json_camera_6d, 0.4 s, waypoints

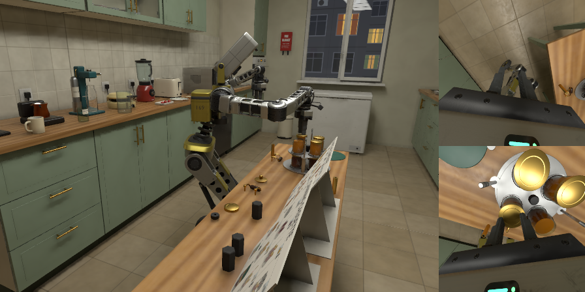R 443 -77 1590, -1 96 29, 18 28 -94, 34. L 269 -316 2067, -1 96 28, 50 25 -83, 30. Base. Camera 557, 1 -96 -29
{"right": {"position": [0.443, -0.077, 1.590], "rotation": [0.984, -0.041, 0.172, 0.176, 0.283, -0.943], "gripper": 0.034}, "left": {"position": [0.269, -0.316, 2.067], "rotation": [0.865, -0.132, 0.484, 0.501, 0.252, -0.828], "gripper": 0.030}, "base": [0.000, 0.000, 0.000]}

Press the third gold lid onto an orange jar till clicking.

{"right": {"position": [0.443, -0.072, 1.591], "rotation": [0.984, -0.039, 0.173, 0.177, 0.282, -0.943], "gripper": 0.031}, "left": {"position": [0.269, -0.316, 2.067], "rotation": [0.865, -0.133, 0.484, 0.502, 0.251, -0.828], "gripper": 0.030}, "base": [0.000, 0.000, 0.000]}
